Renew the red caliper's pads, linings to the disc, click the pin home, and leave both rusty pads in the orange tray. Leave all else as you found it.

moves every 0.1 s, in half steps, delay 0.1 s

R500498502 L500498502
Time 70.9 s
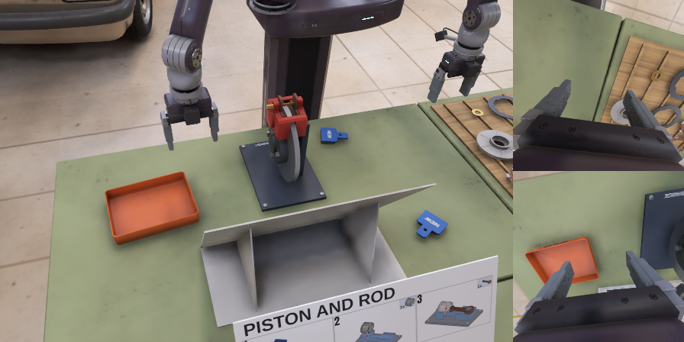C546 R468671437500600501595500531094e489564482 L639674491500600500595500531094e627555520

B501497500
B504490500
B508481500
B512471499
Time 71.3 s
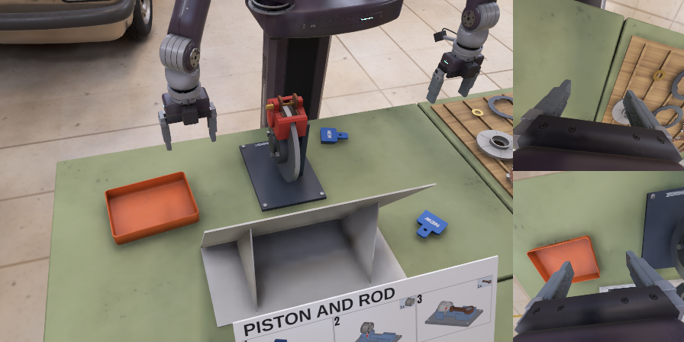C546 R466670434500600500595500531094e485564478 L636674488500600499595500531094e623555517

B515462499
B518455499
B521449499
R500498502 B523444499
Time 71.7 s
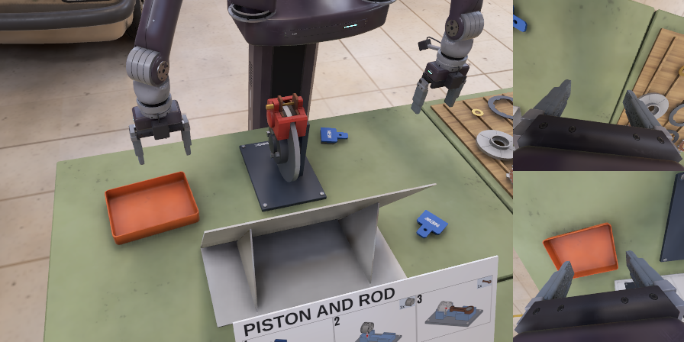C546 R449670421500600501595500531094e469564465 L619674474500600500595500531094e607555503

B524441498
B525438498
B525438499
B524440499
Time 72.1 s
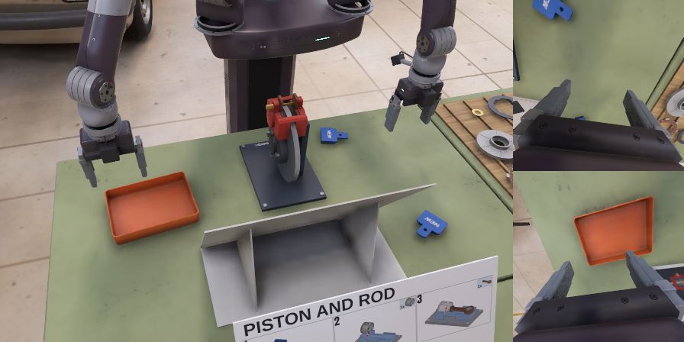C546 R429671405500600501595500531094e452564452 L600674457500600500595500531094e591555489

B523442498
B521447499
L504500504 B519453499
B516460499
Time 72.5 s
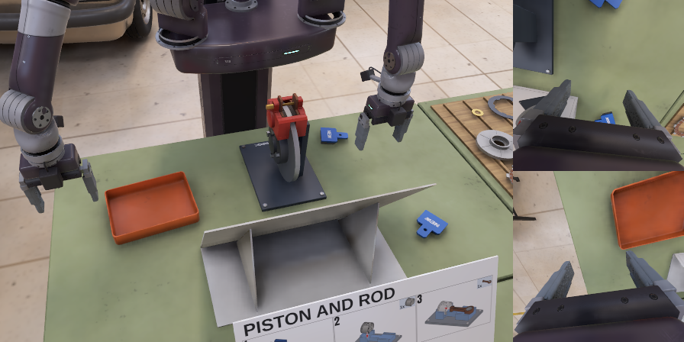C546 R405671387500600501595499530094e427564432 L577674439500600500595500530094e565555468

B513468499
B509478500
B505487500
hold
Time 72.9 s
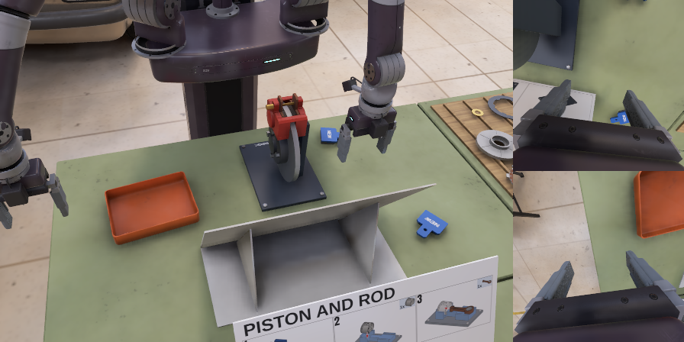C546 R396671379500600501595499530094e418563425 L568674431500600500595500530094e557555461

hold
hold
hold
hold
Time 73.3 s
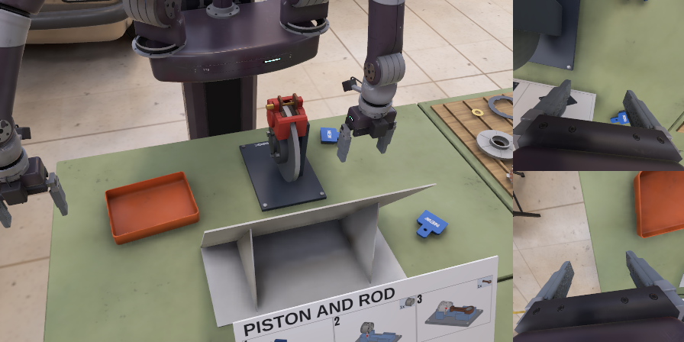C546 R397670380500600501595500530094e418564424 L568674432500600500595500530094e557555461

R519494513502508500460 L508504493500508500500
R544486527504518498460 L521508487500516500460
R571478541506526496460 L535514478500524500460
R590476552508534495476 L542520469500530500460
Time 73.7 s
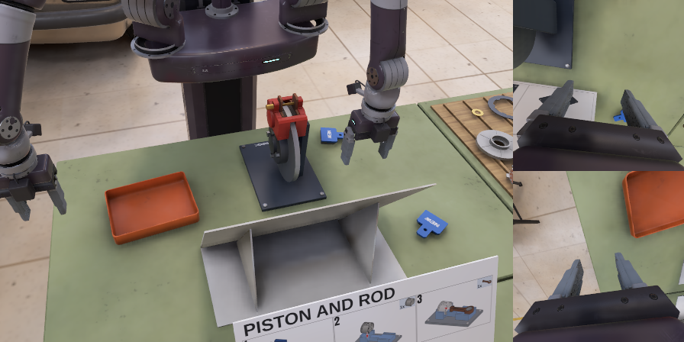C546 R405668385502600503598498518049e422559426 L572676428500600500598500519055e559558459

R594476556508536495500 L544522463500534500500
R594476556508538495500 L545522461498536500500
R594474556510538493500 L546522463498536500500
R594474556510538493500 L544520465498536498500
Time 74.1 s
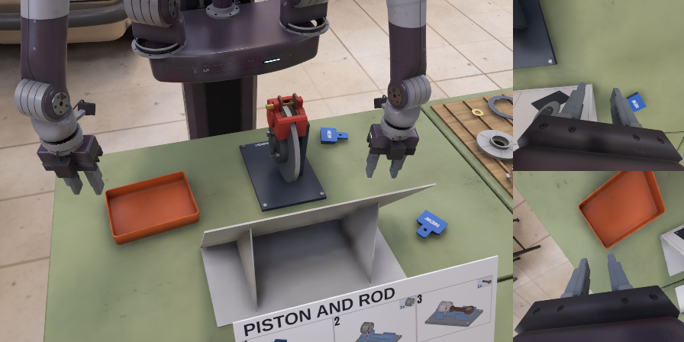C546 R426663396506600507599495490034e433550432 L582681419499600500600501492045e565566454

R594474556510538493500 L542520465498536498500
R596474556510538493500 L542520461498536500500
R594476556510538493500 L540520461500534500500
R594476556509538491500 L538520463500534498500
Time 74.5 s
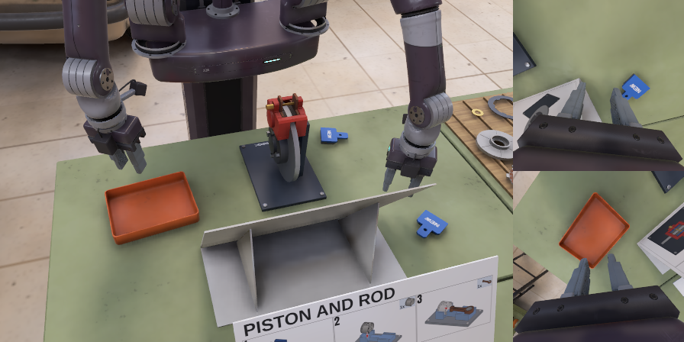C546 R444659406510599511593494465034e440544438 L590685412499600500595501469045e569573451

R596474556507538491500 L536518462498536498500
R594474554508536493500 L532516462498536498500
R594474554510538493500 L530516462498536498500
R594476554509538491500 L528516462498534500500
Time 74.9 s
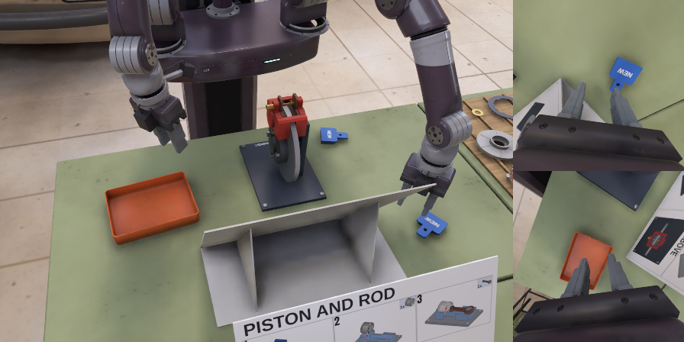C546 R467653419518598512577494437034e451538449 L598690402500600501581500441045e573585446

R594476554509538491500 L522512470498526500500
R594474554509538491500 L515508479498518498500
R592472554509536491500 L505502490498510498500
R592474554509538491500 L500498498
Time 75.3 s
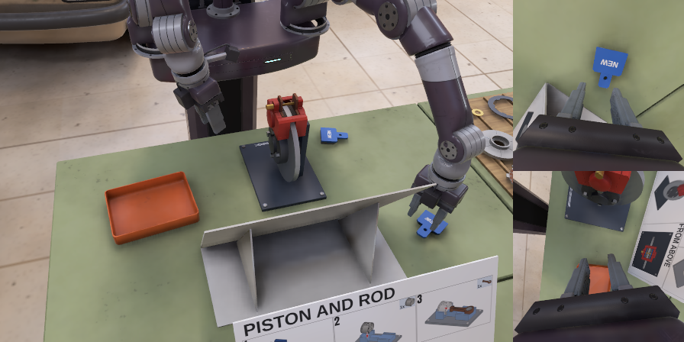C546 R488648431525596512556496417034e457534459 L602692397500600500571500430045e575592445

R592474552509538491500
R587476548510536493500
R564482534508530493500
R537492520506524494500
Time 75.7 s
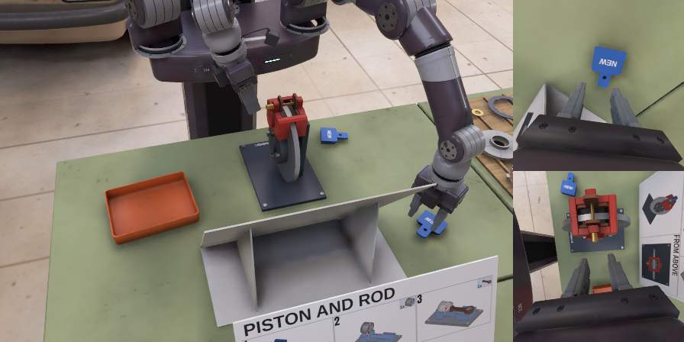C546 R505644440530595509532499405034e462532465 L602692397500600500571500430045e575592445

R516496507504514496500
hold
R498496502
R498498502500500498500
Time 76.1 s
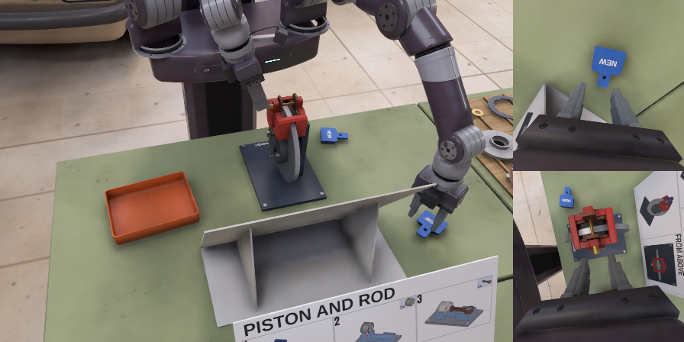C546 R508643441532594509526500404034e462532466 L602692397500600500571500430045e575592445

hold
R498498502
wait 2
L498496502
R496498504
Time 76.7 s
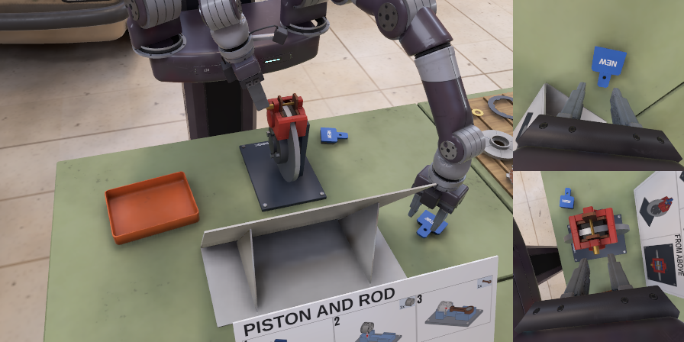C546 R508643441533594509526500403034e462532466 L602692397500600500571500430045e575592445

L498496500
hold
hold
R498498500 L498498502
R500502502
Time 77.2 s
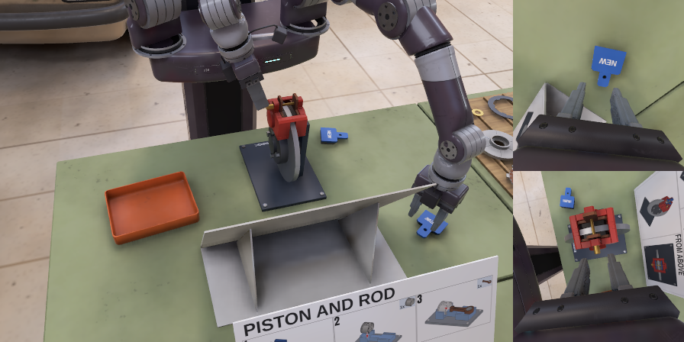C546 R507643442533594509526500404034e462532466 L602692397500600500571500430045e575592445

R502508504
R506518504
R510528505
R512528505500500500500
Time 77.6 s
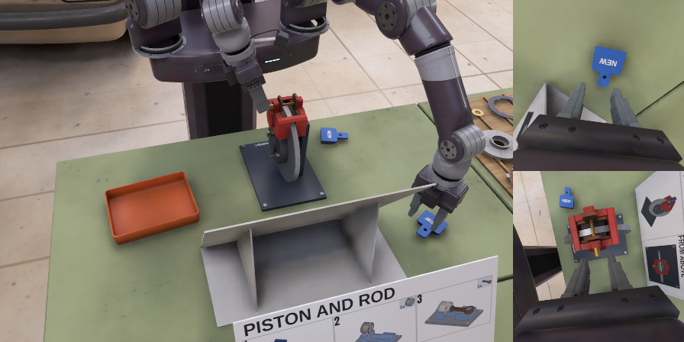C546 R509648442533594509526500404034e465534464 L602692397500600500571500430045e575592445

R508520505
R504510504
R502506504
hold
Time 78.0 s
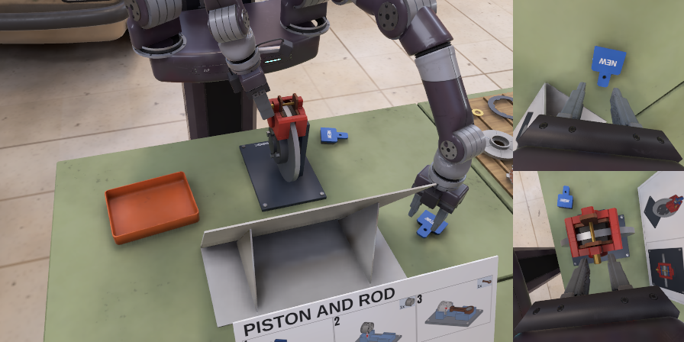C546 R511651443533594509526500404034e468536462 L602692397500600500571500430045e575592445

hold
hold
R498500500500500500466
hold
R498498502
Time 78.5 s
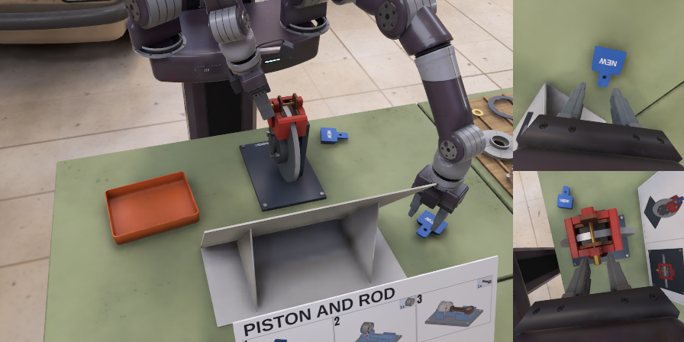C546 R511651443533594509526500404011e468536462 L602692397500600500571500430045e575592445

hold
R496498500
R492498501
R482498497
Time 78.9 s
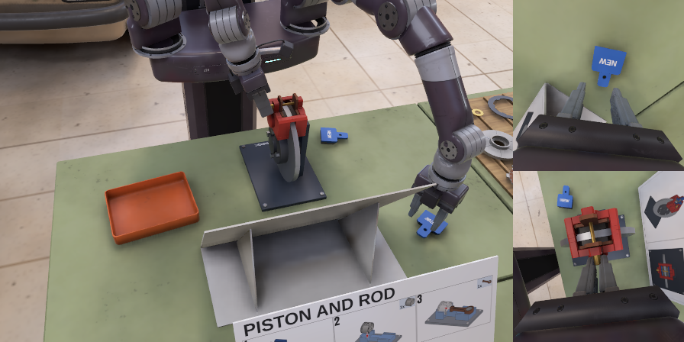C546 R511651443533594509527500404011e468536462 L602692397500600500571500430045e575592445

R465498492
R451498489
R441498486
R443500488
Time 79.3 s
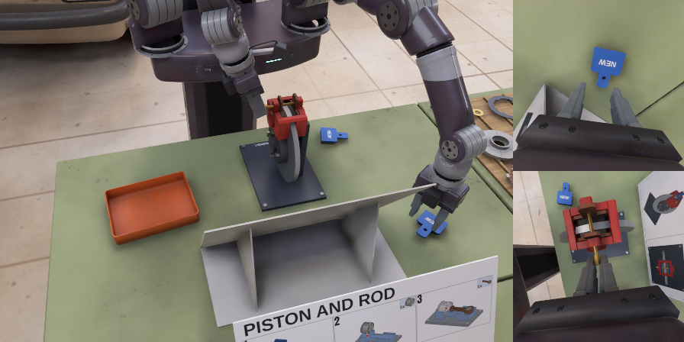C546 R507651441533594510527500404011e465536461 L602692397500600500571500430045e575592445

R455500491
R474504496502500496500
R492510501503500486500
R498510502503500486500
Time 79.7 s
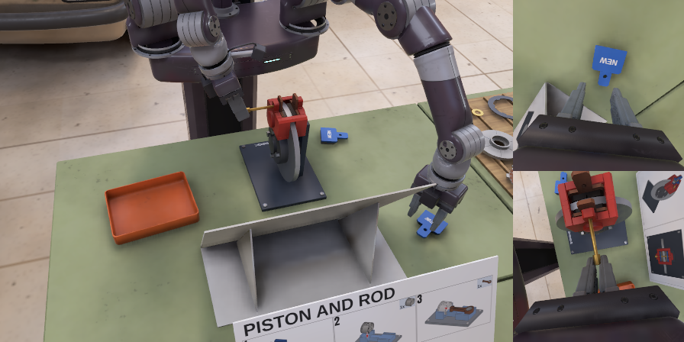C546 R497652439537592511527501404011e460537460 L602692397500600500571500430045e575592445

R498504502501500492500
hold
hold
R498498502500500500524
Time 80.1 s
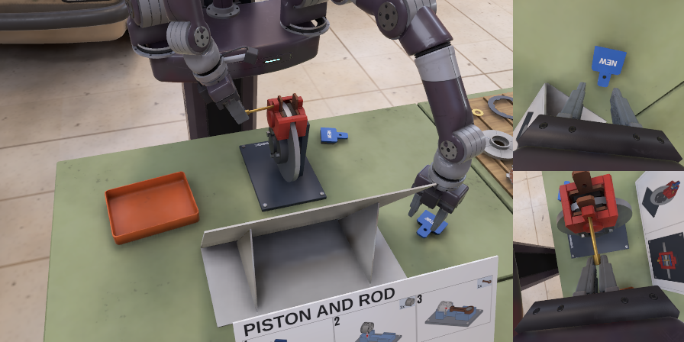C546 R498653439542590512527500404011e459538459 L602692397500600500571500430045e575592445

hold
hold
hold
R498498500
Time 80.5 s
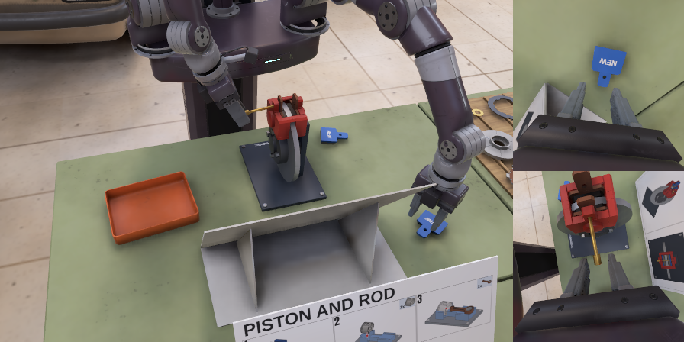C546 R498653439542590512527500404035e459538459 L602692397500600500571500430045e575592445

R496488500
R494472500
R498452502500500498500
R508438505502500494504
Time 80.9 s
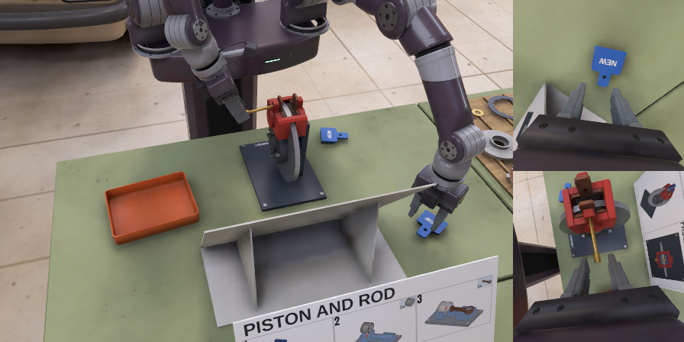C546 R497647439542590511526500404035e457535463 L602692397500600500571500430045e575592445

R529434510503500490500
R549438515505500486500
R563454520505500484500
R574472521505500482500
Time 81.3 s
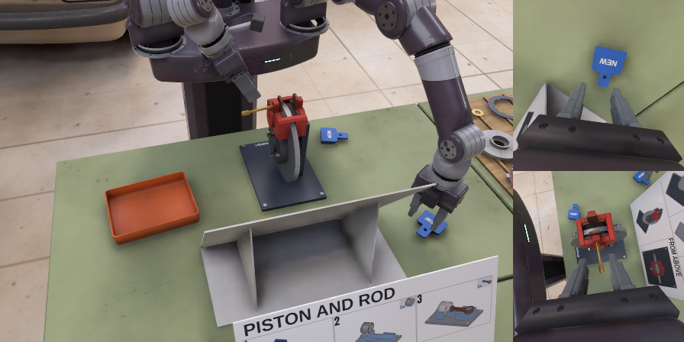C546 R507635442550586513526500403039e454531471 L602692397500600500571500430045e575592445

R582490523507500482500
R582504525507500482500
R565510520503500484500
R543510515501500488500
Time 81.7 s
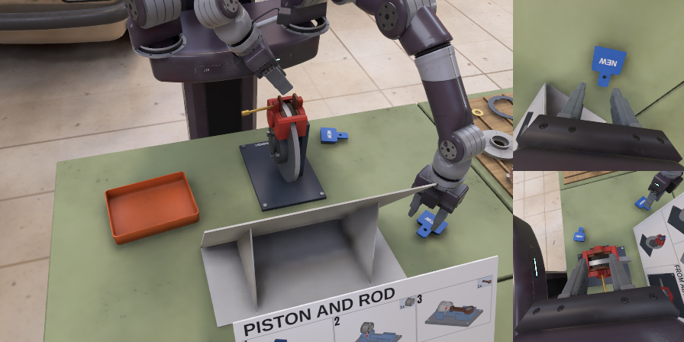C546 R522635446559579517526501403039e459533468 L602692397500600500571500430045e575592445

R521506509501500492500
R506500504
hold
hold
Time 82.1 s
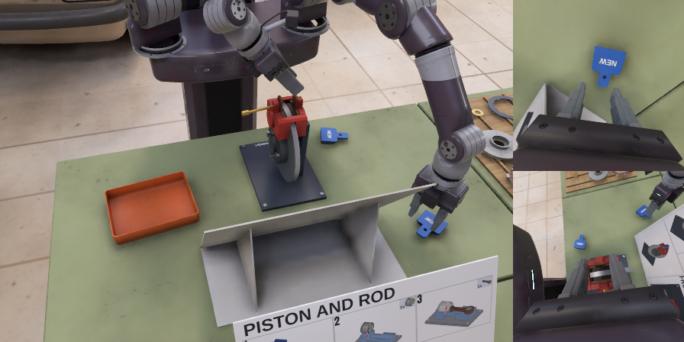C546 R527636447562577517526500403039e462535467 L602692397500600500571500430045e575592445

R500510502 L504510500
R502522504 L510524497
R504536504 L512538497
R506544504 L510546497
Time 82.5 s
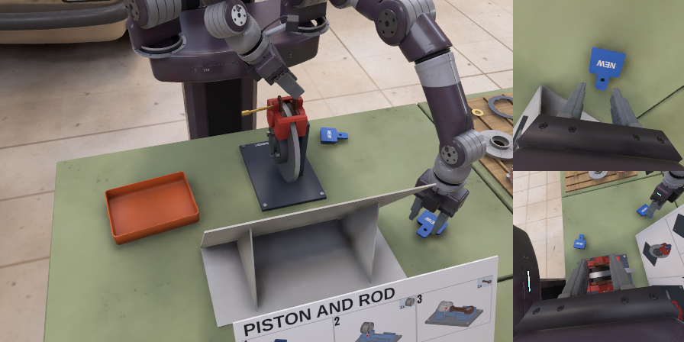C546 R527639447562576517526500403039e464537465 L604696397500600500571500430045e575595444

R506538506 L504540500
R502526506 L500528502
R500514504 L498514500
R498506502 L498506500
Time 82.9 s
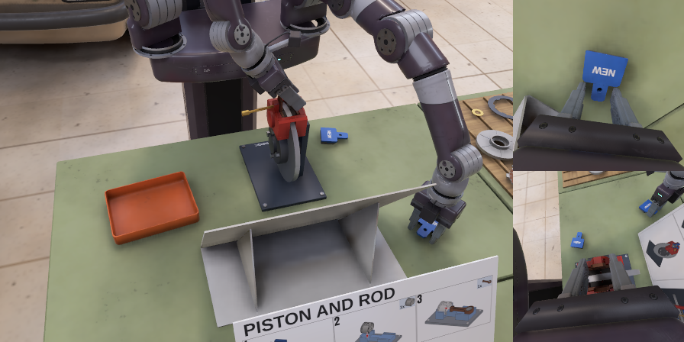C546 R529647448562576517526501403039e468542462 L605704397500600500571500430045e576604444

R498502500500498500500
hold
hold
R498498502500502500462 L498498502500500500460
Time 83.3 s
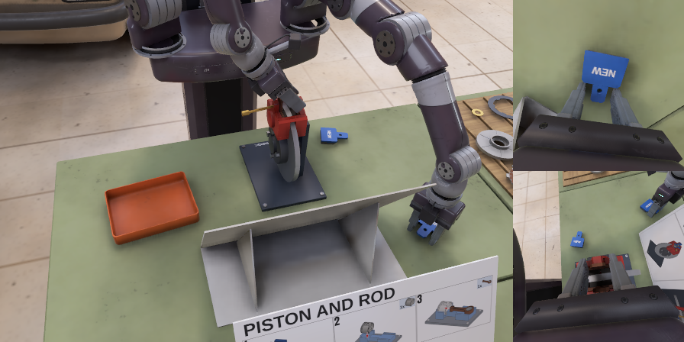C546 R529648448562576518527501404039e469543461 L605705396500600500571500430045e576605444

L498498502500500500460
L498496502500500500466
hold
L498496500
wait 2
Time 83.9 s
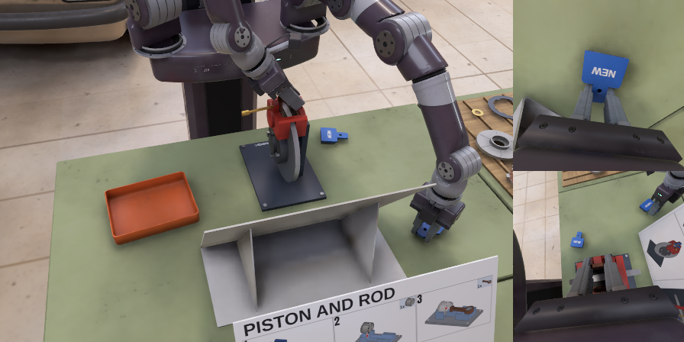C546 R529648448562577517526501403024e469542461 L605705397500600500571500430023e576605444

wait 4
L498496502
hold
hold
R498490502 L498476502
R498480502 L496456502498500498500
R498456502 L488430507496502496500
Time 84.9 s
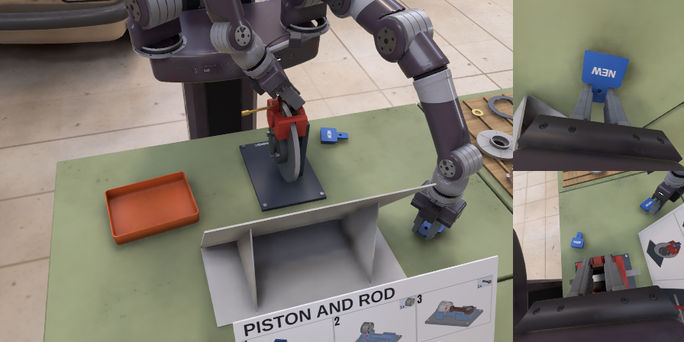C546 R529646448562577517526501403024e468541462 L605701396500600499571499430023e576600444

R496434502 L481410511491502493500
R496422502 L473398516485502487500
R496420500 L465398522479504483500
R493422488 L464396524477504484500
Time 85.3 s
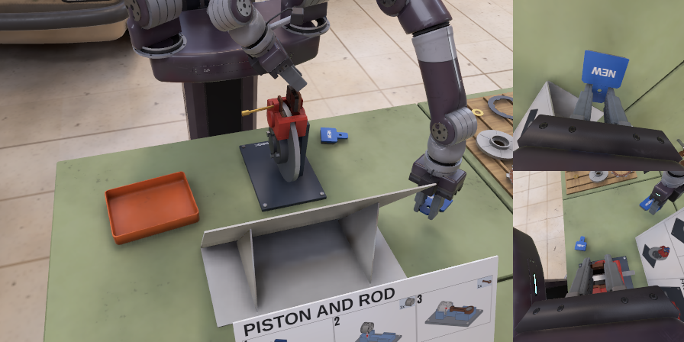C546 R529630448562577517526501403024e461533469 L600681399510599486569483430023e570574450

R480432475500500504500 L461396523477504484500
R448460467501504516500 L461400521477504484500
R418488465502508526500 L461402521477504484500
R406508466502512532500 L457408521477506487500
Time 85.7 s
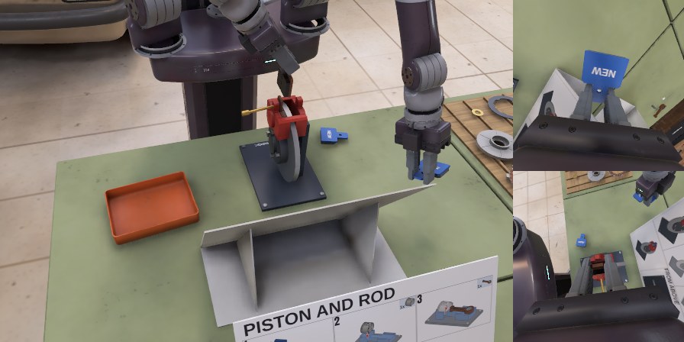C546 R518621441554583517523504403024e454529473 L592659404522592468563462433023e559553464

R404518468502512534500 L455414521477508491500
R406526472502512534500 L455424519478510493500
R410534470502514536500 L453432517476510496500
R414542470500514536500 L451442517476512500500
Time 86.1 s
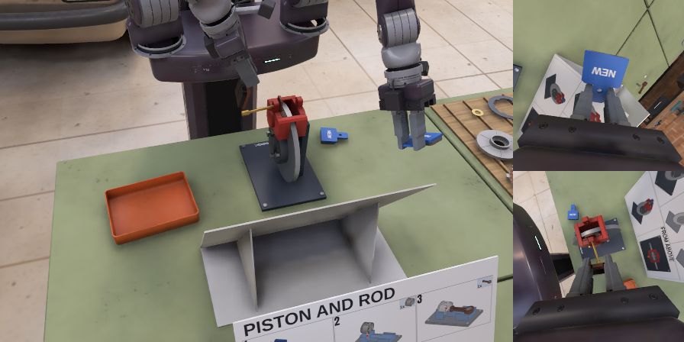C546 R498627434533593515512511401024e453529472 L582642408524583450557446438023e550543481

R418550471500514534500 L449448515476514504500
R422560473502514534500 L449458513476514508500
R424568471500514534500 L447466512477516512500
R428572473500516534500 L447474512479518515500
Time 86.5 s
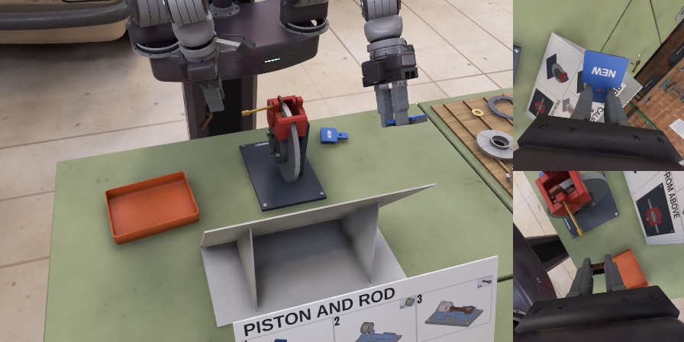C546 R483638428513598514500514401024e455530465 L573633411516575435553438442023e547537488

R430576475500516534500 L445480514481520519500
R432580474498516534500 L445486516483522521500
R432580474498516532500 L445490518484524523500
R434578474500514532500 L447492520486524527500
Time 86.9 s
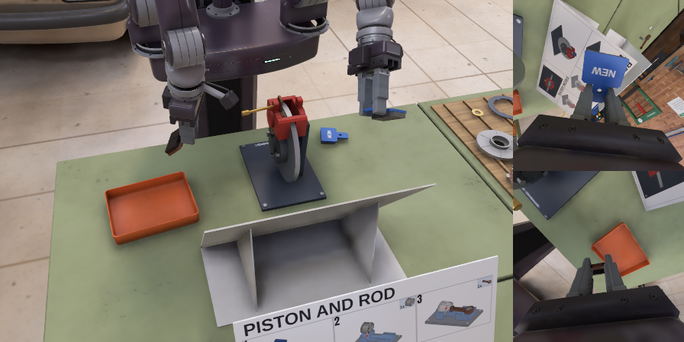C546 R468656422490599514485513402024e460538449 L561629414496566425553438443023e546534491

R434578476500514532500 L451492523490524527500
R432580476500516534500 L454490525492524527500
R432578476498516534500 L454488527494522528500
R434576476498516532500 L458488529496522530500
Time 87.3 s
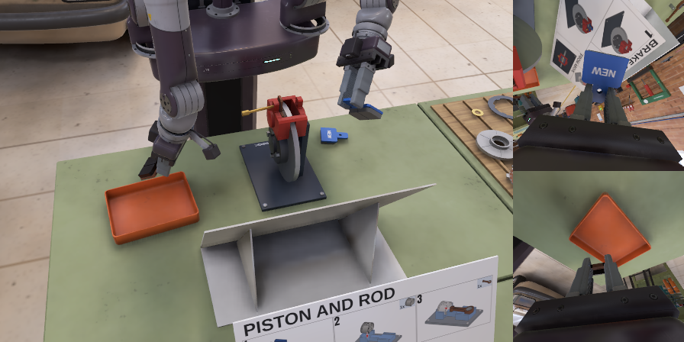C546 R451676415466592519469508405024e463557428 L549628419467555423555446437023e551534490

R438574478498514530500 L460488533498522530500
R449560483500510526500 L462488535502524530500
R463542490499508520500 L464486536504524530500
R482518495 L468486538504524530500
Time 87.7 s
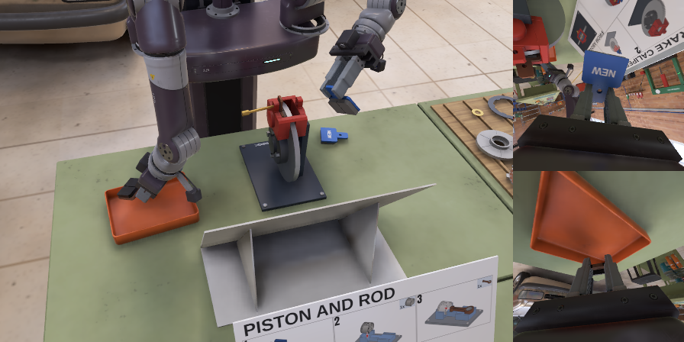C546 R440689411452585523460501409024e463574418 L541625426443546432555459427023e556536488

R494504500 L471484540504524530500
R498498504 L471484540506524532500
R500498504500500502500 L471486540506524532500
R500498502 L472488538506524530500
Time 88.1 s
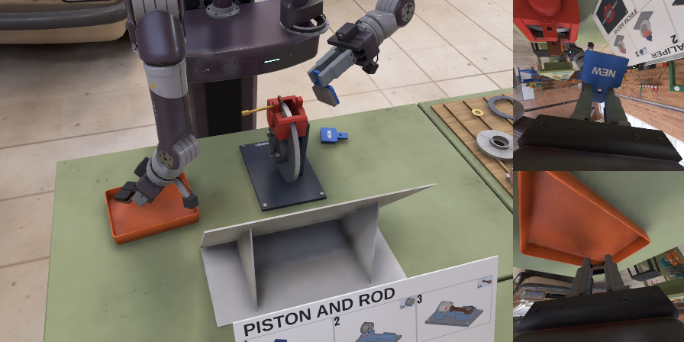C546 R440690410451584522459500409024e463575418 L534622434423533445549474417023e562539484

L472490536506524530500
L474492534508522532500
L476494532508522532500
L474500530508522532500
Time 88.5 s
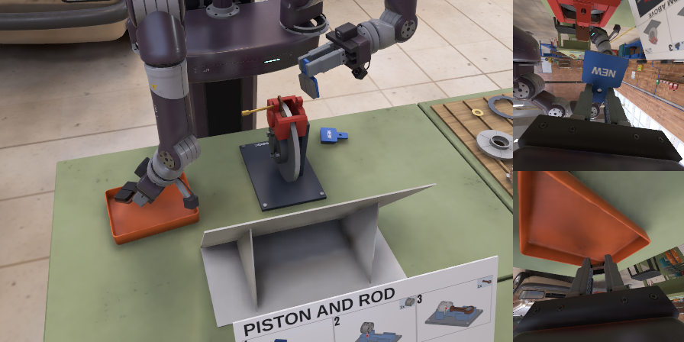C546 R440690410451584522459500409024e463575418 L528621441409517461538489408023e569545478

L474508528508520530500
L473528520506516524500
L477546512503512518500
L484544505
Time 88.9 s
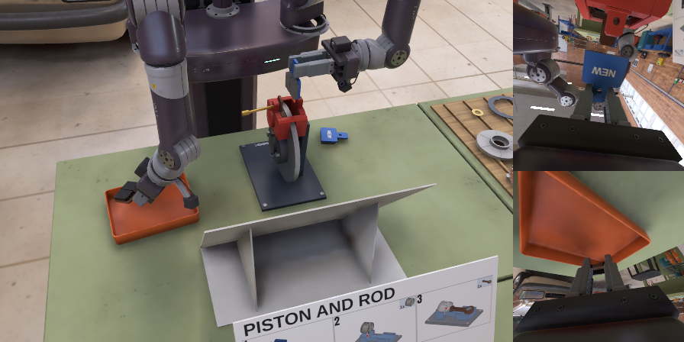C546 R440690410451584522459500409024e463575418 L523626445404502473527499404023e573555470

L494530502
L498514504
hold
hold
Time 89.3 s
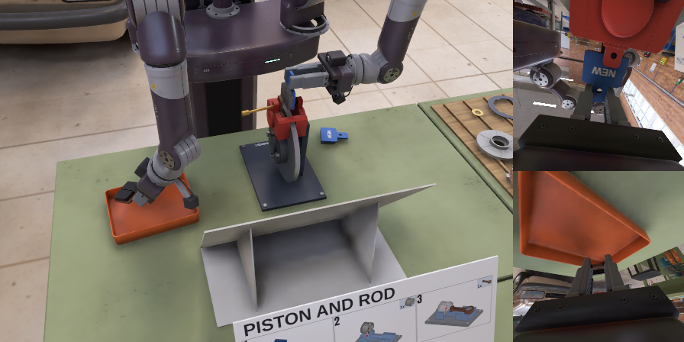C546 R440690410451584522459500409024e463575418 L522632446403500474526500403023e576563464

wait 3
L500498502
L500500502
hold
hold
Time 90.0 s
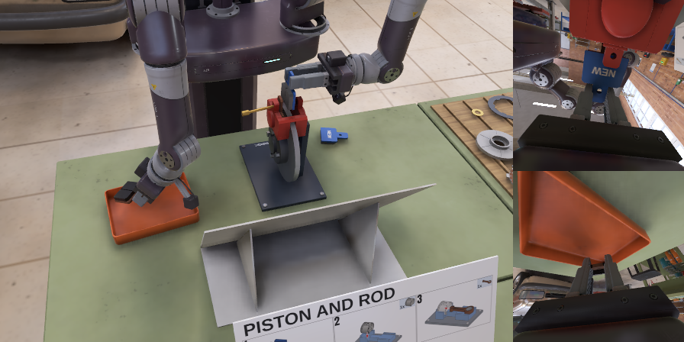C546 R440690410451584522459500409024e463575418 L522632445403500474526500403023e576564464

hold
R498500502 L502498502
R498504502 L506500502
R500508502 L508504503
R500508500 L508504503
